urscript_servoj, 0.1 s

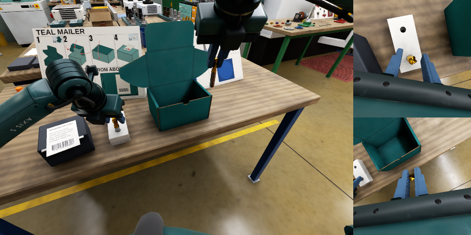R joints 115 40 -80 108 -91 101 71, 465 -152 264, 46 -5 -88, -7 -100 2, 11. L joints 67 37 -58 113 -125 95 51, 510 127 79, 46 -11 -88, -20 -98 1, 37. Torso joints 268. Base. Camera 113 -12 405, 75 -11 -65, -14 -99 0
servoj([1.9998, 0.6905, -1.3963, 1.8934, -1.5830, 1.7612, 1.2477]) # right
rq_move(230) # right
servoj([1.1630, 0.6404, -1.0100, 1.9638, -2.1745, 1.6618, 0.8910]) # left
rq_move(169) # left
set_torso([0.268])
set_base([0.000, 0.000, 0.0000])

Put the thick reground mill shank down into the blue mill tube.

rq_move(255) # right
rq_move(254) # left
